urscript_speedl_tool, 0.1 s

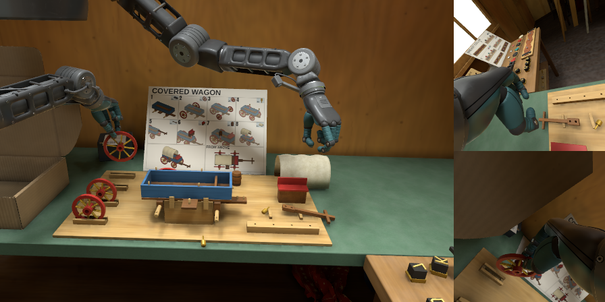R -336 325 948, 27 95 15, -3 -15 99, 3, tips 13 35 124, 23 51 126, 6 54 125, -10 42 57. L 231 294 759, -1 100 -2, -41 1 91, 11, tips 17 -29 106, 18 -65 107, 6 -43 74, -10 -40 66. Base. Camera 1308, 1 37 93, 100 -3 0

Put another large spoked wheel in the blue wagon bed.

speedl(in_tool([-0.100, -0.082, -0.164, 0.00, 0.00, 0.00]), a=5) # right
rq_move(255) # right
set_thumb([0.000, 0.000, 0.000]) # right
set_index([0.000, 0.000, 0.000]) # right
set_middle([0.000, 0.000, 0.000]) # right
set_ring([0.000, 0.000, 0.000]) # right
speedl(in_tool([0.000, 0.000, 0.000, 0.00, 0.00, 0.00]), a=5) # left
rq_move(228) # left
set_thumb([0.000, 0.000, 0.000]) # left
set_index([0.000, 0.000, 0.000]) # left
set_middle([0.000, 0.000, 0.000]) # left
set_ring([0.000, 0.000, 0.000]) # left
set_base([0.000, 0.000, 0.00])
